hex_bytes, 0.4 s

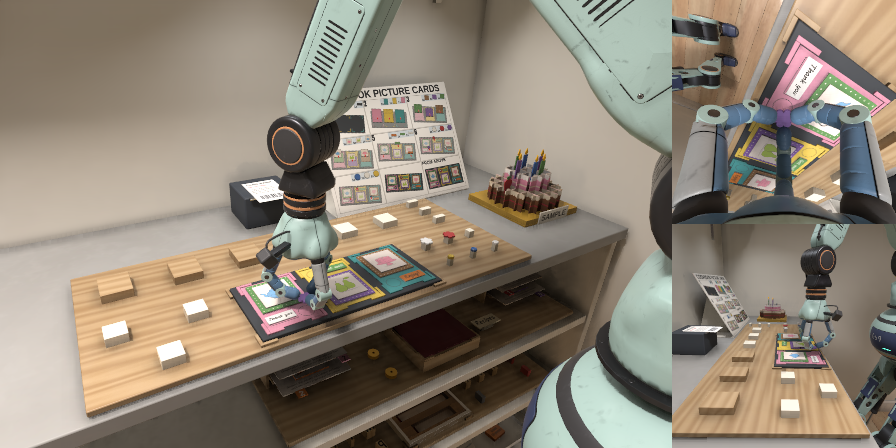R -37 416 587, 0 100 0, -50 0 87, 18, tips 0 -17 132, 14 8 132, -15 9 133. Base. Camera 460, 1 44 90, 100 -2 0

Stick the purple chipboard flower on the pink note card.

801802821800800800FA2800800800800800800800800800800800800
